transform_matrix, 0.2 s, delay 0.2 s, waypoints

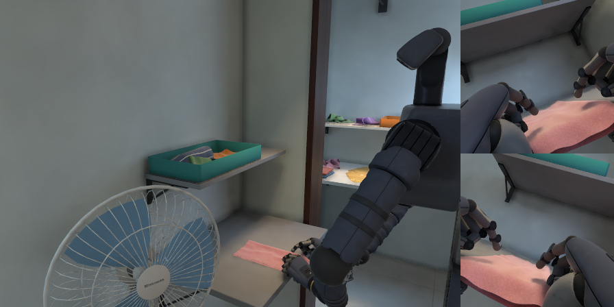R 412 -21 763, 70 44 -56, 61 3 79, 41, tips 15 8 124, 15 84 125, 6 44 74, -10 40 66, -22 39 59. L 414 69 764, 67 -48 -56, -61 7 -79, 41, tips 15 -8 124, 15 -85 126, 7 -44 74, -10 -40 66, -21 -39 59. Base. Camera 24 1109 1419, 51 -83 -21, -85 -52 0
right matrix: -0.368 0.613 0.699 0.412 0.896 0.034 0.442 -0.021 0.247 0.789 -0.562 0.763; gripper: 0.041; thumb: 0.015 0.008 0.124; index: 0.015 0.084 0.125; middle: 0.006 0.044 0.074; ring: -0.010 0.040 0.066; little: -0.022 0.039 0.059
left matrix: -0.418 -0.608 0.675 0.414 -0.874 0.069 -0.480 0.069 0.246 -0.791 -0.560 0.764; gripper: 0.041; thumb: 0.015 -0.008 0.124; index: 0.015 -0.085 0.126; middle: 0.007 -0.044 0.074; ring: -0.010 -0.040 0.066; little: -0.021 -0.039 0.059
base: 0.000 0.000 0.000

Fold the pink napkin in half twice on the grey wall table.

right matrix: -0.368 0.616 0.696 0.405 0.897 0.039 0.440 -0.021 0.244 0.787 -0.567 0.765; gripper: 0.034; thumb: 0.015 0.011 0.124; index: 0.015 0.080 0.125; middle: 0.007 0.044 0.074; little: -0.021 0.039 0.059
left matrix: -0.412 -0.603 0.683 0.407 -0.877 0.059 -0.477 0.069 0.247 -0.796 -0.553 0.765; gripper: 0.034; thumb: 0.016 -0.010 0.124; index: 0.015 -0.081 0.126; little: -0.021 -0.039 0.060
base: 0.000 0.000 -0.001
